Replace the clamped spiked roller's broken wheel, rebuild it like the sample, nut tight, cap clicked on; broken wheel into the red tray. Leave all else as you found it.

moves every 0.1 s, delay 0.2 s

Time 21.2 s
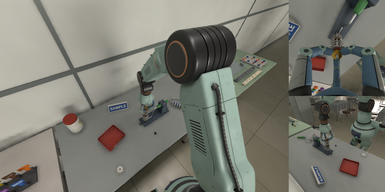C547 R503650364500600500559500419020t500482632i516509632m485508632e528529304

R500498500500442500500t500508495i489491491m513495491
R500498500500439500500t500506496i493490493m513498493
R500499500500439500500i493489493
R500499500500440500500t500507496i490490492m513497492
R499499501500440500500t500509495i488490490m514495490
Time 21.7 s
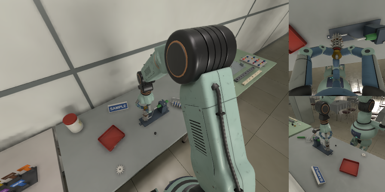C547 R503650363500600500600500501019t500482632i515510632m485507632e528528304

R499499501499441500500i486490489m515494489
R499499500499441500500m515494490
R499499500500441501500
R499499500500440501500
R499499500500440500500
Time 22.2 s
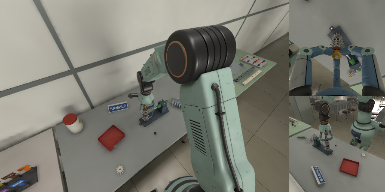C547 R503650364500600500542500591019t500482632i516509632m485508631e528529304

R499499500500440500500
R499499499500439500500
R499499499500439500500
R499499499500441500500
R500499499500440500500
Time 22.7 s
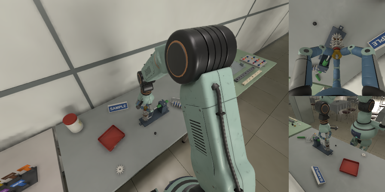C547 R503650364500600500437499577019t500482632i516509632m485508631e528528304

R500499499500440500500
R500499499500440500500
R500499499500440500500t500509494i487489489
R500499499500440500500
R500499499500440500500
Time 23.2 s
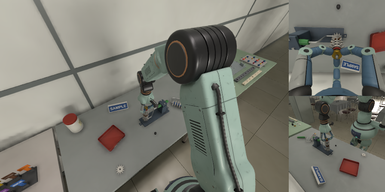C547 R503650364500600500403500477019t500482632i516509632m485508631e528528304

R501498499500441500500
R501498499500440500500
R501499500500439500500
R501499500500447500500
R501499500500469500500
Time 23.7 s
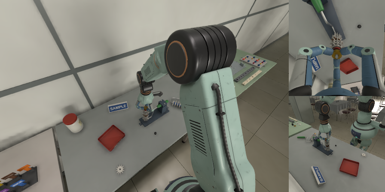C547 R503650363500600500478500402019t500482632i516508632m486508631e528528304

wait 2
Rt500508495i488491490m513494491
Rt500504498i494495496m506497496
Rt500499500i500500501m500500501
Rt500498500i502501500m498501500
Rt500497500i503501500m498502500
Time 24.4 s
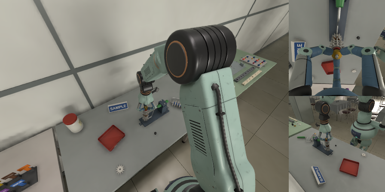C547 R503650363500600500517500401020t500481632i516508632m485508632e528528304

Ri502501499
Rm499501499
hold
hold
R500500500500517500500m499501500
R500500500500541500500
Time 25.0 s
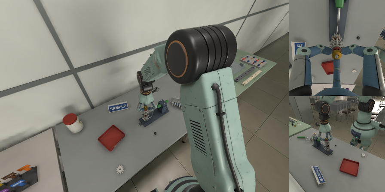C547 R503650364500600500516500401027t500478632i519510632m482510631e528528304

R500500500500556500500t500499501i501501501m499501501
R500500500500560500500m499501501
R500500500500560500500
R499500500500560500500
R499499500500560500500
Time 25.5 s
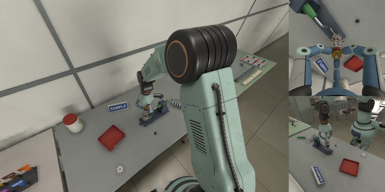C547 R503650364500600500438500422029t500477633i520511632m481511632e528528304

R500500500500560499500
R500500500500560499500
R500500500500560500500
R500500500500559500500
R500500500500559500500
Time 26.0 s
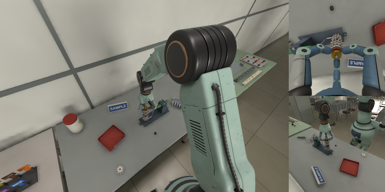C547 R503650364500600500402500522029t500477633i520511633m481511632e528528304

R500500500500559500500
R500500500500559500500
R500500500500559499500
R500500500500560499500
R500500500501560500500
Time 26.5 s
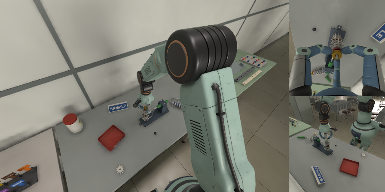C547 R503650364500600500476500597029t500477633i520511633m481511632e528528304

R500500500501559500500
R500500500500559500500
R500500500500560500500
R500500500500559500500
R500500500500560500500
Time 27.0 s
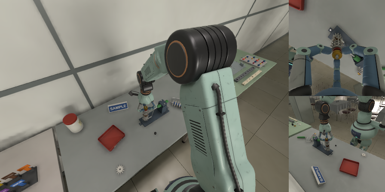C547 R503650364500600500576500565029t500477633i520511633m481511632e528528304

R500500500500559500500
R500500500500559499500t500503500i498499500m502499500
R500500500500560499500t500506500i495498500m504498500
R500500500500559500500
R500500500500542500500t500504500i495498500m504498500
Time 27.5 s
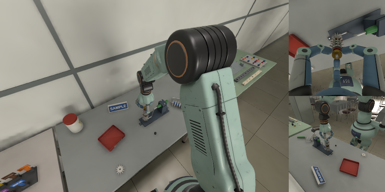C547 R503650364500600500592500460027t500479633i519511633m481511632e528528304

R500500500500519500500t500500499i499500499m501499500
Rt500503497i495498497m504497497
Rt500505496i492495494m508495495
Rt500507495i489494493m510494493
Rt500506496i491495494m508495494
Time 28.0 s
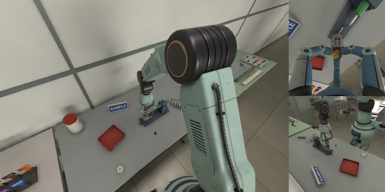C547 R503650364500600500562500422021t500482632i517509633m484509632e528528304

R500499500t500504498i494497496m505497496
R500499500500483500500
R500499500500458500500
R500499500500444500500m506497496
R500499500500442500500t500505497i493495495m507496495
R500499500500440500500t500506497i492495495m509496495
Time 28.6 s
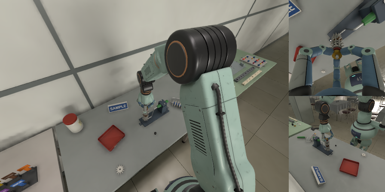C547 R503650364500600500588500452020t500482632i516509632m484509632e528528304

R500499500500441501500t500506496i491494494m509495494
R500499500500441501500
R500499500500440500500
R500499500500441500500
R500499500500440500500
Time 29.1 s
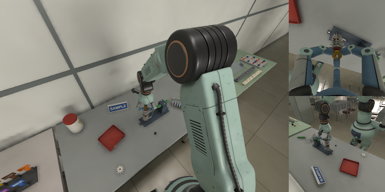C547 R503650364500600500582500557020t500482632i516509632m484509632e528528304

R500499500500441500500
R500499500499442500500
R500499500499440500500
R500499500500440500500
R500499500500441501500
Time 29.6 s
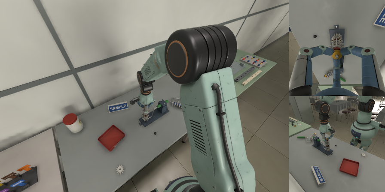C547 R503650364500600500485500599020t500482632i516509632m484508632e528528304

R500499500500440500500
R500499500500440500500
R500499500500441500500
R500499500500441500500
R500499499500440500500
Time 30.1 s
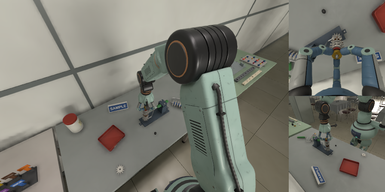C547 R503650364500600500405500531020t500482632i516509632m484508632e528528304

R500499500500440500500
R500499500499440500500
R500499500500441500500
R500499500500441500500
R500499500500440500500
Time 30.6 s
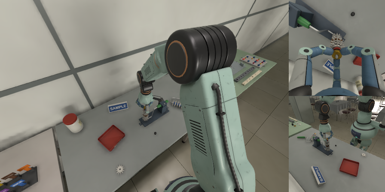C547 R503650364500600500430500428020t500482632i516509632m484508632e528528304

R500499500500441500500
R500499500500458501500
R500499500500482500500
R500499500500496500500t500505497i492494494m509496495
Rt500504498i495495496m506498496
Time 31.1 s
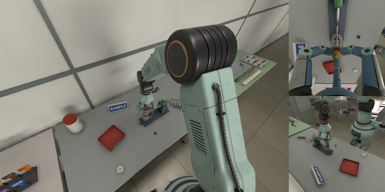C547 R503649364500600500516500401020t500482632i516509632m484508632e528528304

hold
Rt500503499i495496497m505497497
Rt500502499i497498499m502498499
Rt500500499i500501500m499500500
Rt500498500i502501500m498501500
Rt500496499i503502499m497502499
hold
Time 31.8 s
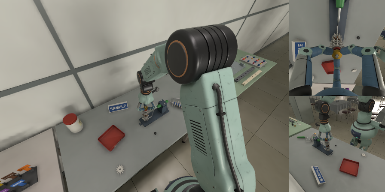C547 R503649364500600500516500401022t500481632i517509633m484509632e528528304

Rt500498500m499501500
Rm499501501
Ri500501501
R500500500500517500500
R500500500500542500500
R500500500500556500500m499500500
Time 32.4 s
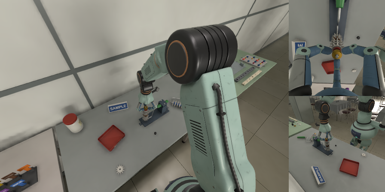C547 R503649364500600500513500401029t500477632i520511632m481511632e528528304

R500500500500558500500
R500500500500559499500
R500500500500560499500
R500500500500560500500
R500500500500560500500
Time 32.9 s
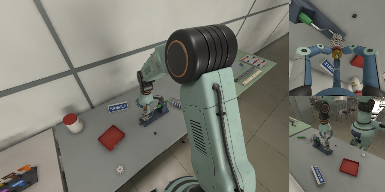C547 R503649364500600500422500438029t500477632i520511633m480511632e528528304

R500500500500559500500
R500500500500559500500
R500500500500560500500
R500500500500560500500
R500500500500559500500
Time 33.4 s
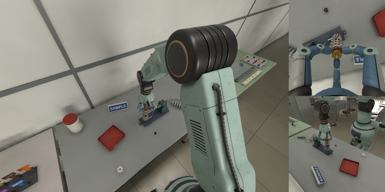C547 R503649364500600500410500543030t500477632i520511633m480511632e528528304

R500500500500560500500
R500500500500559499500
R500500500500559499500
R500500500500560500500
R500500500500559500500
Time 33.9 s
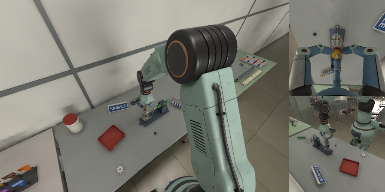C547 R503649364500600500498500600030t500477632i520511633m480511632e528528304

R500500500500559500500
R500500500501559500500
R500500500501559500500
R500500500500559500500
R500500500500559500500
